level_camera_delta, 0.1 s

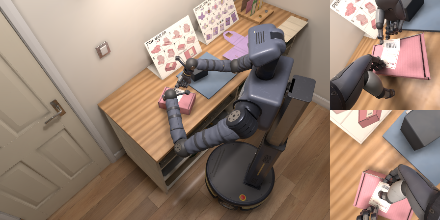R -57 1267 1061, -63 62 -46, 28 74 61, 13, tips 15 27 125, 15 66 126, 7 44 75, -10 41 66, -21 39 59. L -87 1278 930, 2 99 -11, 21 -11 -97, 72, tips 15 -4 124, 21 -91 125, 4 -90 125, -13 -91 121, -27 -92 108. Base. Camera 2184, -9 82 57, 99 11 0

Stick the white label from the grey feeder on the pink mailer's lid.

R500500500500500500499t500500500i500500500m500500500r500500500l500500500 L500503499499500499501t500500500i500500500m501497501r500500500l500500500 B500500500
